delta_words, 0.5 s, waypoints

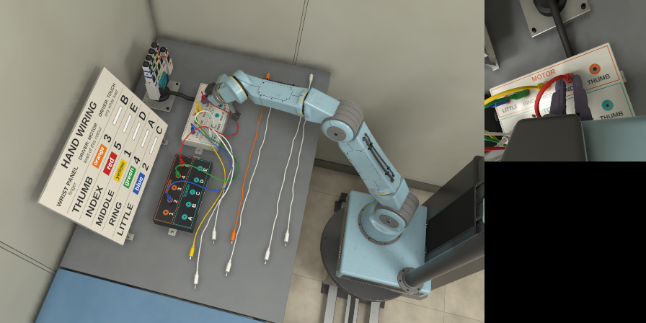R -107 1231 826, -60 76 25, 40 1 92, 10. Base. Camera 1296, 1 90 43, 100 -1 0

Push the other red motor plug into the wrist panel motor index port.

R left 1 down 11 away 1 tipright 1 close 10
